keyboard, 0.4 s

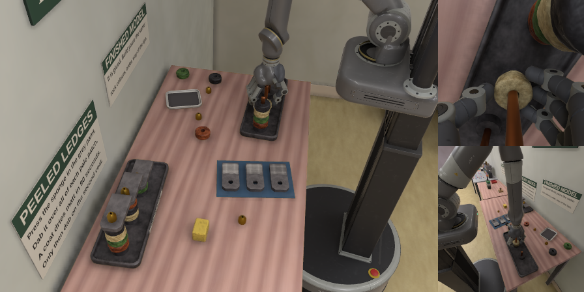R 199 974 1268, 0 100 0, -98 0 -18, 51, tips 0 -35 176, 30 28 177, 0 39 179, -30 27 177. Base. Camera 1027, 1 69 72, 100 -2 0

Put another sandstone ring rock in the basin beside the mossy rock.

> r11 z19 thumb 0 -11 0 index 0 15 1 middle 0 8 0 ring 0 15 1
